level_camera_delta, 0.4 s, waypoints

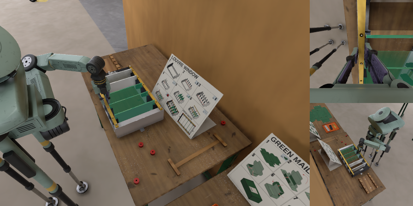R -279 764 741, 0 100 0, 89 0 46, 15. Base. Camera 871, 0 72 69, 100 0 0

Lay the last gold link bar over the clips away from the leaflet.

R500502500500500500514 B500500500
